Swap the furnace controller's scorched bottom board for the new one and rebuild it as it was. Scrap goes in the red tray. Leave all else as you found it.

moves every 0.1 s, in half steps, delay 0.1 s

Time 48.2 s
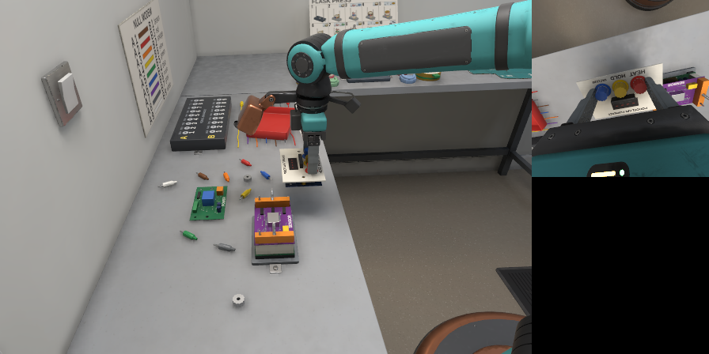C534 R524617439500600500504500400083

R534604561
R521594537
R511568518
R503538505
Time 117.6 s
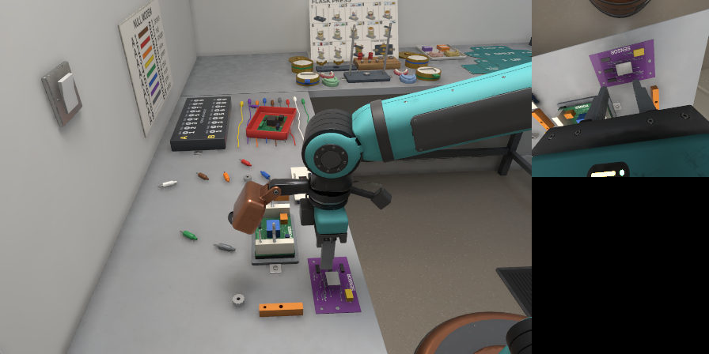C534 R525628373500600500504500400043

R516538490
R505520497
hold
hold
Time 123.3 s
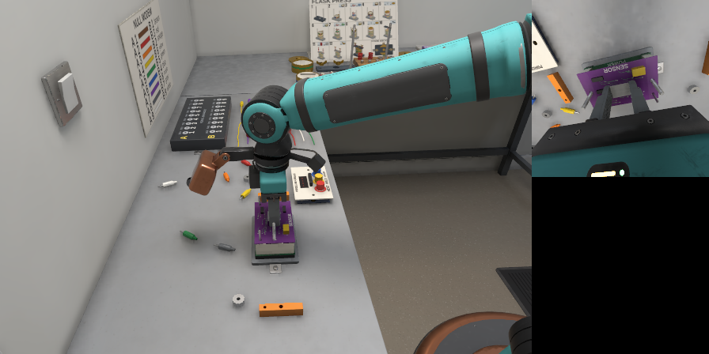C534 R501628401500600500504500400031

hold
hold
hold
R503498500500500500512
hold
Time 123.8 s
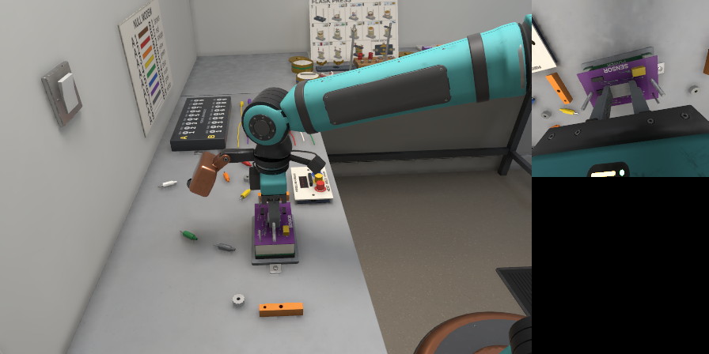C534 R501628401500600500504500400033

hold
R501498498
R501494498
R501478498
R502454501
R501426511
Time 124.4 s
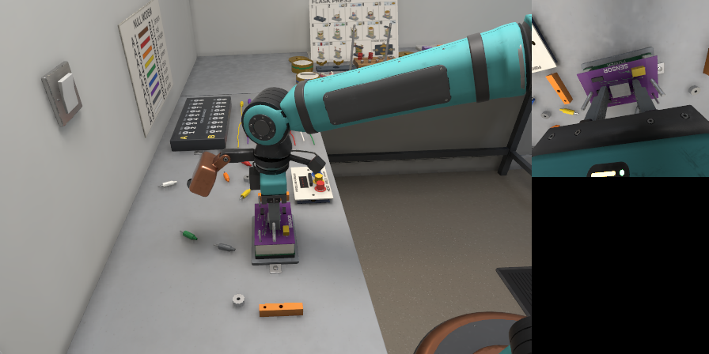C534 R501628401500600500504500400043

R501408527500500500482
R500418558
R501440588
R500478611
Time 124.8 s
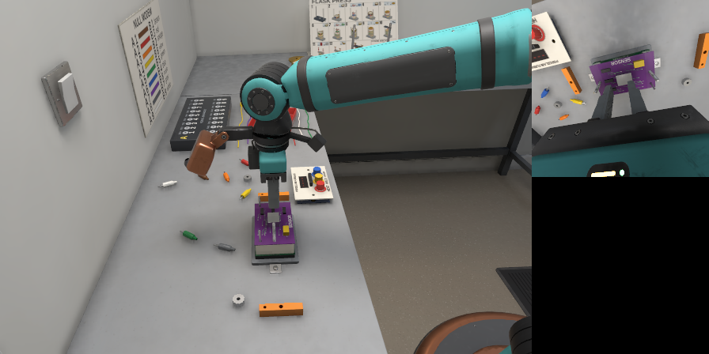C534 R501616405500600500504500400025

R500510622
R500538622
R501560615
R501578596
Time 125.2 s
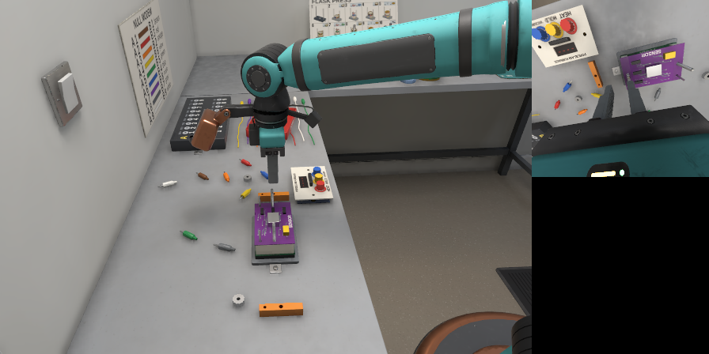C534 R501615422500600499504499400025

R501590575
R500584545
R500570524
R502544507
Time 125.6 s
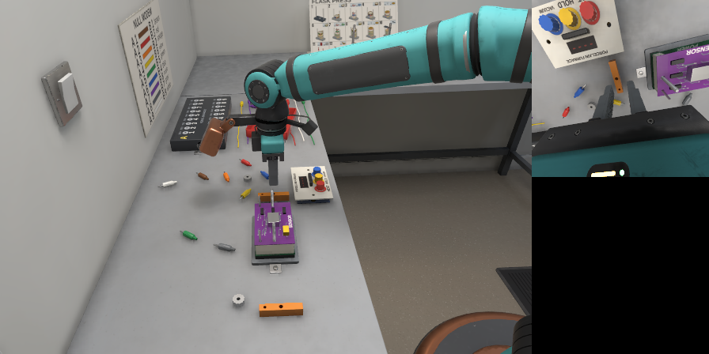C534 R501628436500600499504499400025

R502522501502500501500
hold
hold
hold
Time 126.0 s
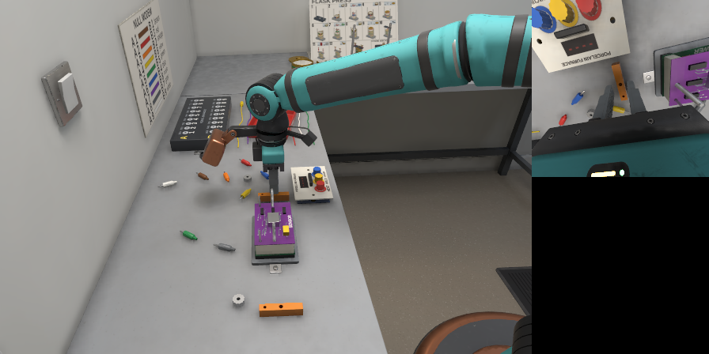C534 R501634437500600500504500400025

hold
R501510498
R503524500
R503534500
R503534500
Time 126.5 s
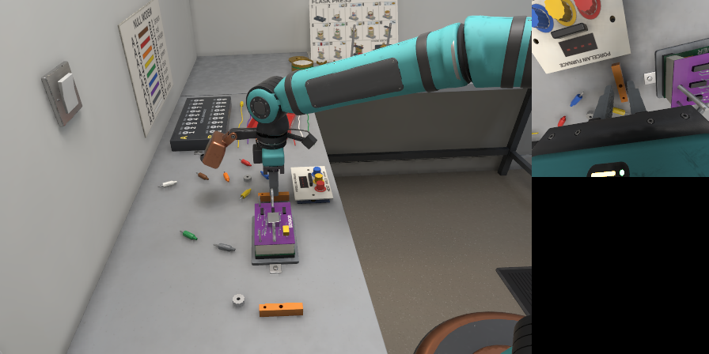C534 R501637437500600500504500400025

R501524498
hold
hold
hold
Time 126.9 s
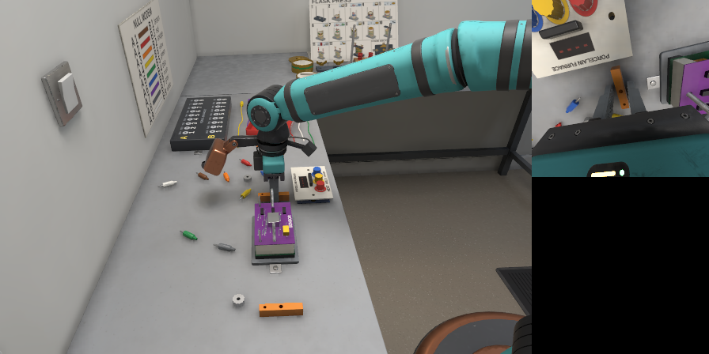C534 R501640437500600500504500400025

hold
R501498498500500500485
hold
hold
hold
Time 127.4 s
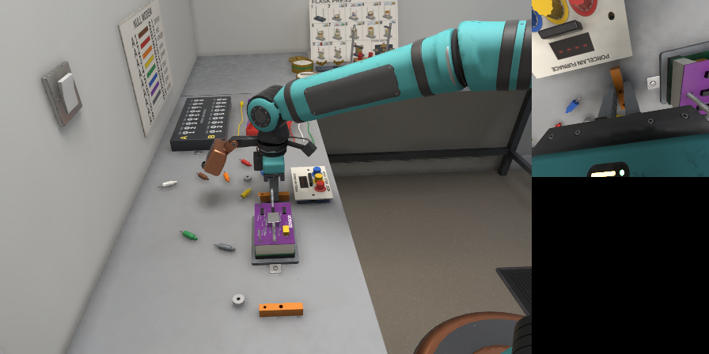C534 R501640437500600500504500400013

R501486498500500500496
R501464498500500500504
R501434496
R502404486
R501388469
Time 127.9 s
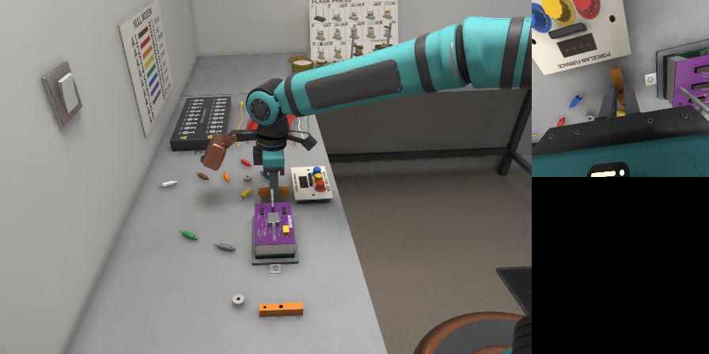C534 R501635437500600500504500400013

R500382445
R500394421
R500416402
R500446402
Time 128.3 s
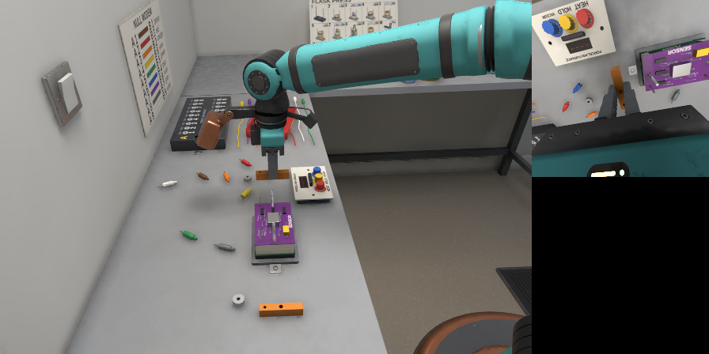C534 R501618429500600500504500400013

R500480418
R499502443
R501508469
hold
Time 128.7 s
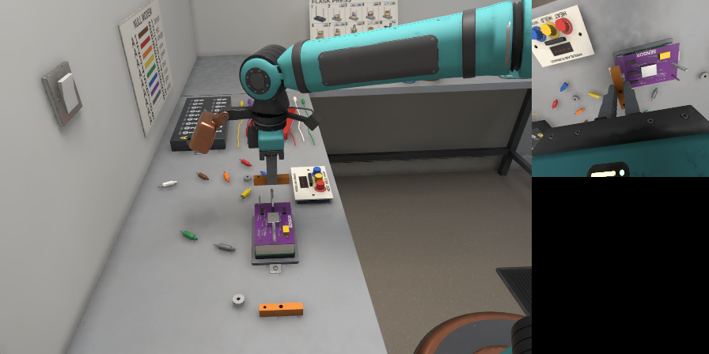C534 R500615416500600500504500400013

hold
R501500498
hold
hold
R501498498
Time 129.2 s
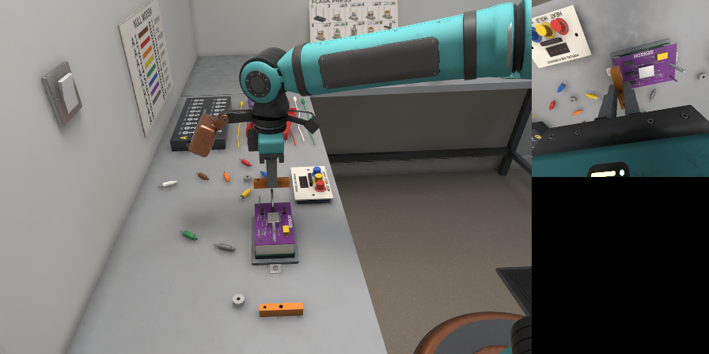C534 R500615416500600500504500400013

hold
R501500498
R503502500
R503508500
R503510500
R501512498
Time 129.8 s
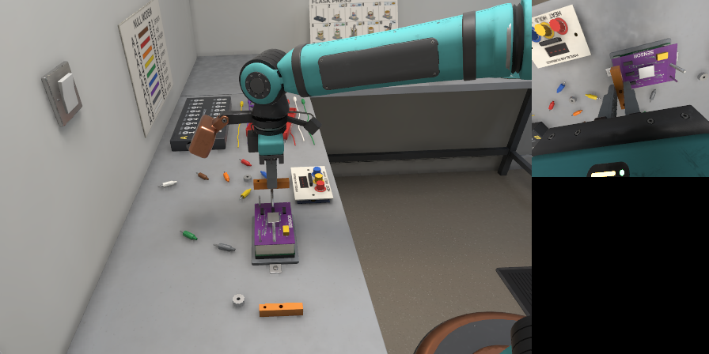C534 R501616416500600500504500400013

R501512498
hold
hold
hold
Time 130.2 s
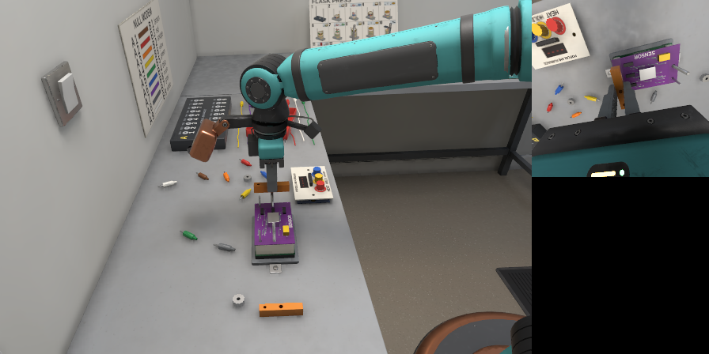C534 R501618415500600500504500400013

hold
R503520500
R501540498
R501556498
R501556498
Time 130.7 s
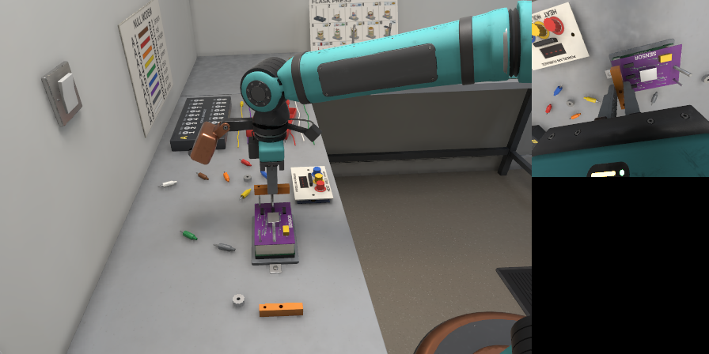C534 R501620415500600500504500400013

R503538500
R503520500
hold
hold
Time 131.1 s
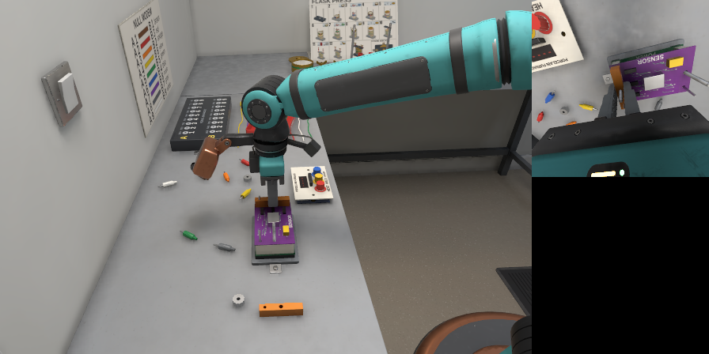C534 R501628415500600500504500400013

R501498498
hold
R501498498500500500512
hold
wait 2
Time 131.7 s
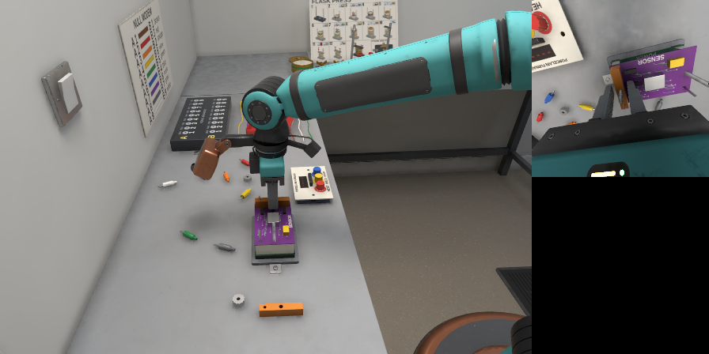C534 R501628415500600500504500400025

R501494498
R501476498
R501452498
R502420494
R503402481
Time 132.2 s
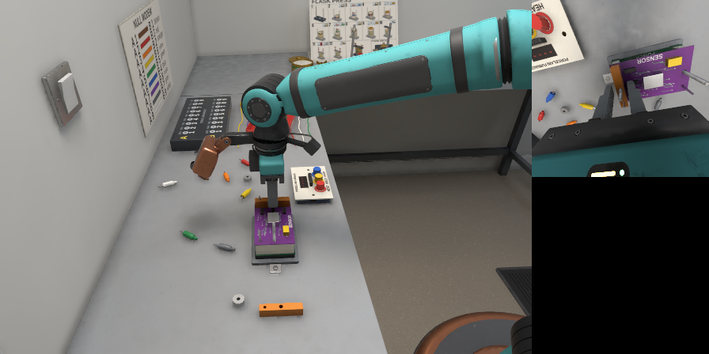C534 R500624415500600500504500400025

R505406451
R507426416
R509458386
R510484369
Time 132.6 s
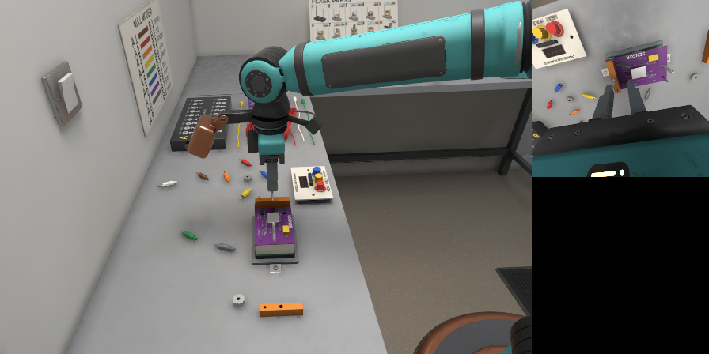C534 R501612410500600500504500400025

R511510364
R510524363
R510536366
R509544367
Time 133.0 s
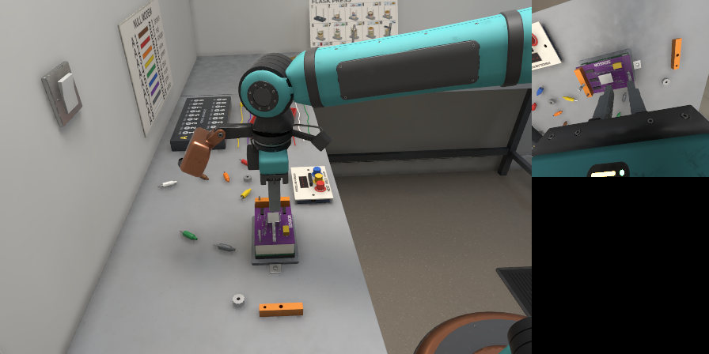C534 R502612387500600501504500400025

R510554372
R511562374
R510572384
R508578399
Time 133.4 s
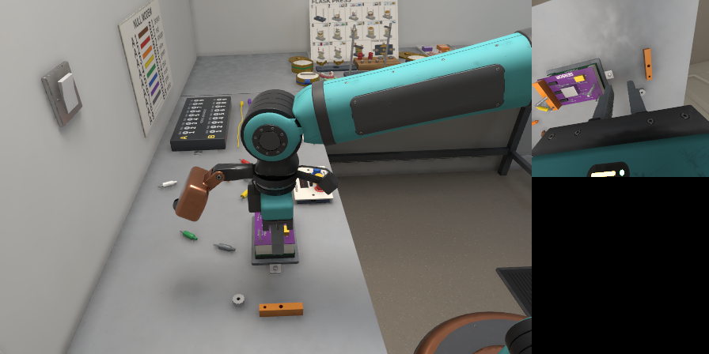C534 R503619370500600501504501400025

R506576426
R505566451
R505544476
hold
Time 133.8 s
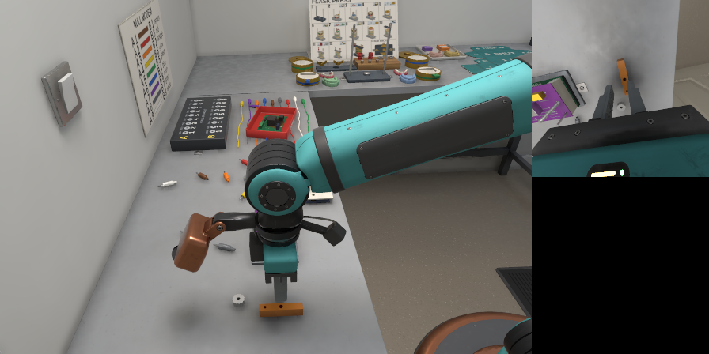C534 R504632356500600500504500400025

hold
hold
hold
R501510498
R501524498
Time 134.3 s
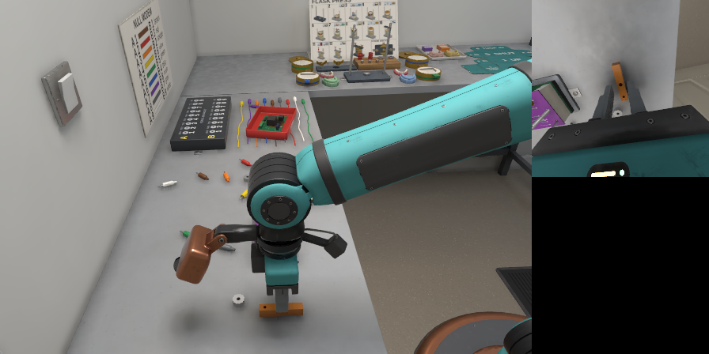C534 R504634355500600500504500400025

R503534500
R503534500
R503524500
hold
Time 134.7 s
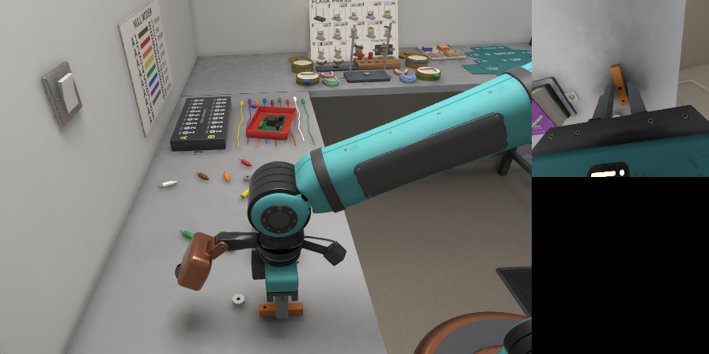C534 R504638355500600500504500400025

hold
hold
hold
R502498501500500500484
hold
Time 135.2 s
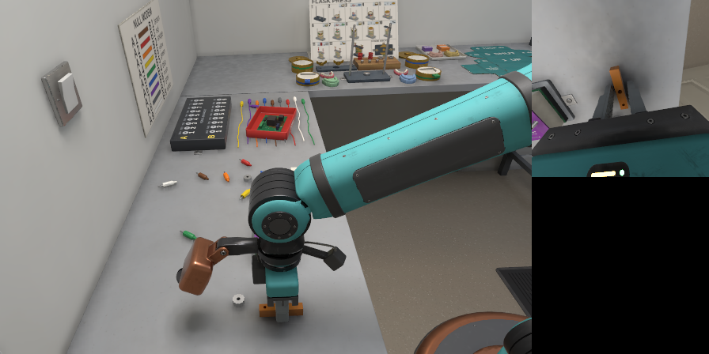C534 R504640354500600500504500400025

hold
hold
R503488503
R502470507
R500448524
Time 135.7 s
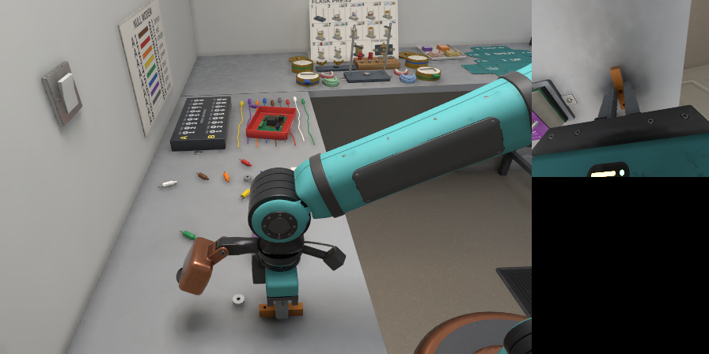C534 R504640355500600500504500400013

R499428544
R496418566
R495412583
R494412593
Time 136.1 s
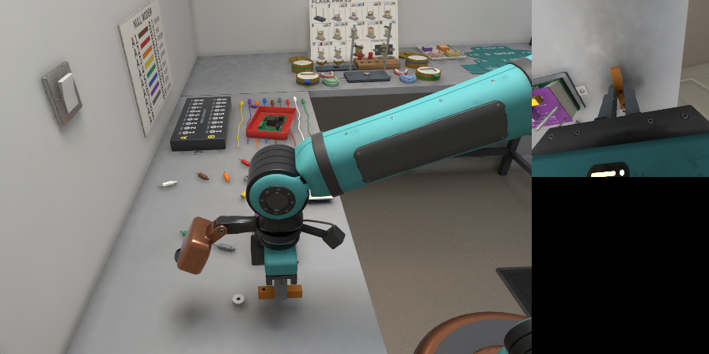C534 R504630361500600500504500400013

R493416600
R493424603
R493436600
R495458588
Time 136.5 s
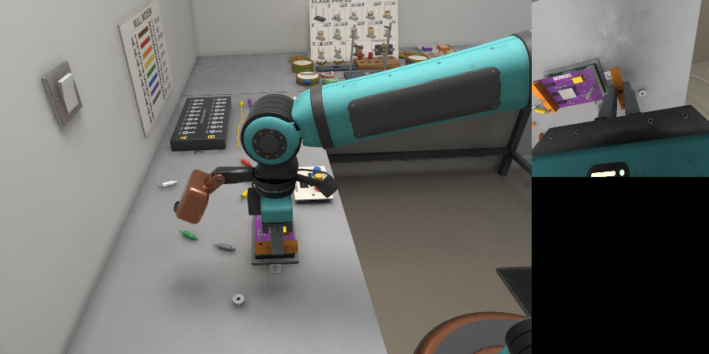C534 R502618374500600499504499400013

R495484567
R497502543
R499508523
hold
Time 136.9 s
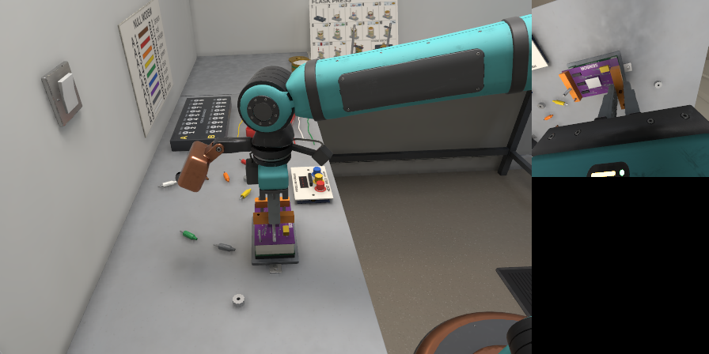C534 R501614386500600500504500400013

hold
R503498500
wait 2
R503500500
R503502500
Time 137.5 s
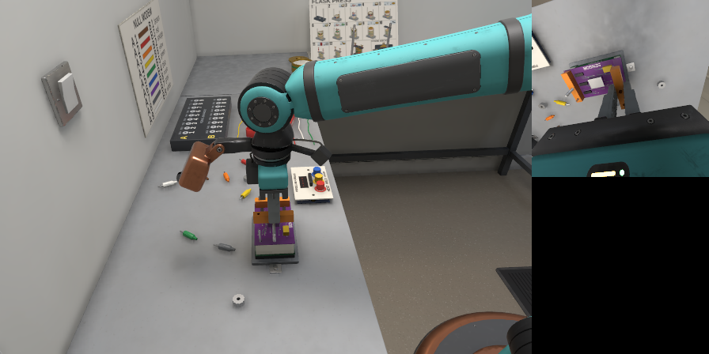C534 R502615387500600500504500400013

R503506500
R503508500
R501512498
R501512498
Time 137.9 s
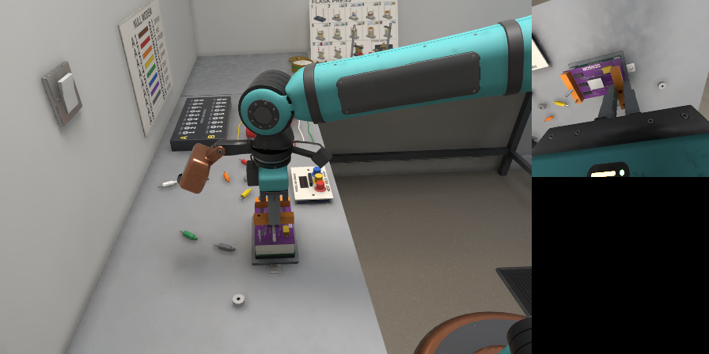C534 R502616387500600500504500400013

R501512498
hold
hold
hold
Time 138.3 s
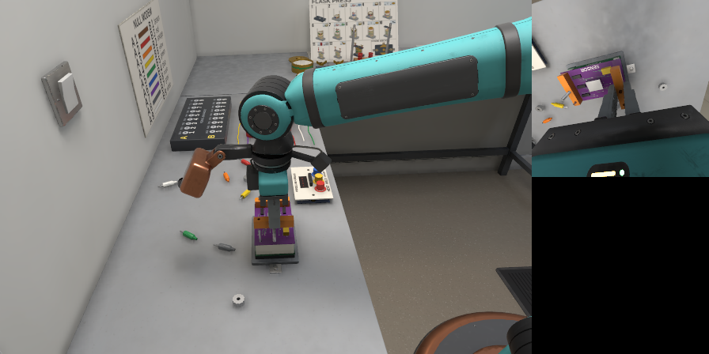C534 R502618387500600500504500400013

R502498501
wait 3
R503518500
R503538500
R503554500
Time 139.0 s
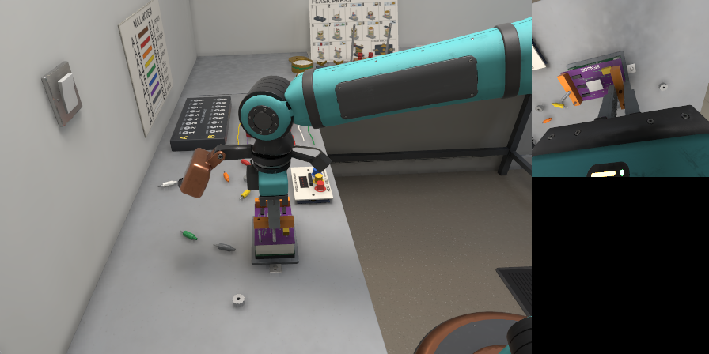C534 R502619387500600500504500400013

R501556498
R501540498
hold
hold
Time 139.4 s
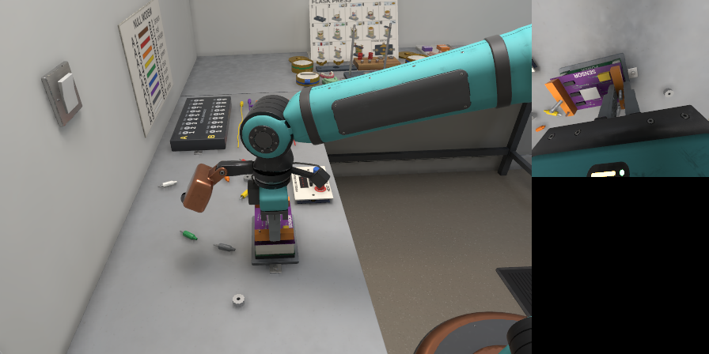C534 R502627387501600500504500400013

hold
hold
R502498501500500500512
hold
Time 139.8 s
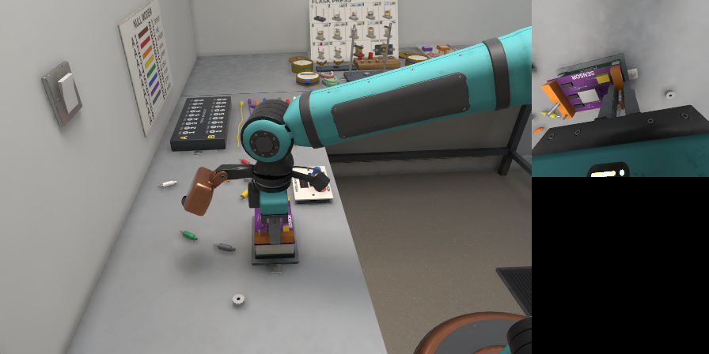C534 R502628387500600500504500400013

hold
hold
R503484500
R501462498
R503430503
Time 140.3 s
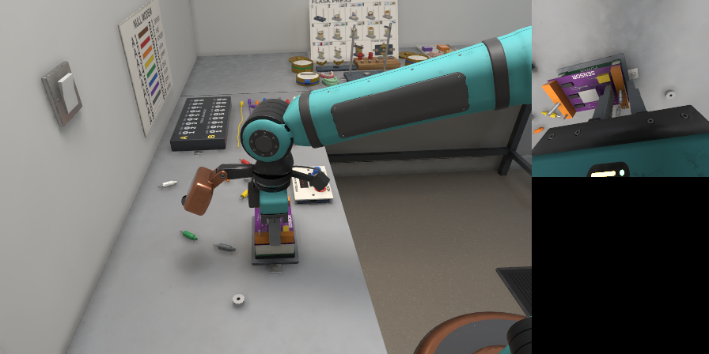C534 R502627387500600500504500400025

R505398510
R517388533
R532396564
R545426595
